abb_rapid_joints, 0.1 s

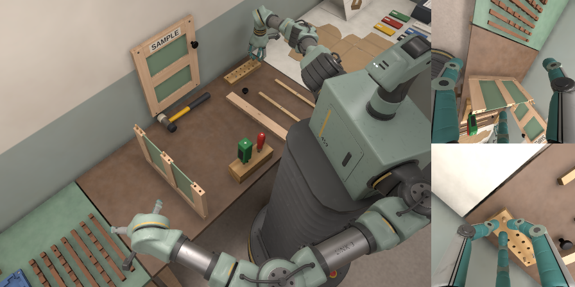R joints 135 124 -124 42 -137 91 33, -19 -800 66, 0 0 -100, 68 74 0, 17, tips 0 -17 147, 14 8 147, -14 8 147. L joints 89 14 -83 58 -108 84 4, 669 2 335, 18 -42 -89, 94 -18 28, 142, tips 0 82 147, 72 -42 146, -72 -42 146. Torso joints 495. Base. Camera 539 349 1233, -14 -52 -84, -95 31 -3
T_ROB_R: MoveAbsJ [135.0,124.0,-123.9,42.2,-137.1,91.3,33.5], vmax, fine, tool0;
T_ROB_R: g_MoveTo 16.6;
T_ROB_R: Set_thumb [0.0,-16.6,146.8];
T_ROB_R: Set_index [14.3,8.2,146.9];
T_ROB_R: Set_middle [-13.9,7.8,146.9];
T_ROB_L: MoveAbsJ [89.4,13.8,-82.6,58.0,-107.7,83.6,4.2], vmax, fine, tool0;
T_ROB_L: g_MoveTo 142.1;
T_ROB_L: Set_thumb [0.0,82.0,146.5];
T_ROB_L: Set_index [71.6,-41.6,146.3];
T_ROB_L: Set_middle [-71.6,-41.5,146.5];
Set_torso [495.5];
Set_base [0.0,0.0,0.0];

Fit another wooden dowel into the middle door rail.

T_ROB_R: MoveAbsJ [137.4,124.1,-125.5,40.0,-137.3,89.8,32.8], vmax, fine, tool0;
T_ROB_R: g_MoveTo 16.9;
T_ROB_R: Set_index [14.0,8.1,146.6];
T_ROB_R: Set_middle [-13.8,7.6,146.9];
T_ROB_L: Set_thumb [0.0,81.6,146.9];
T_ROB_L: Set_index [71.5,-41.5,146.4];
T_ROB_L: Set_middle [-71.3,-41.7,146.4];
Set_base [-0.1,-0.1,0.0];
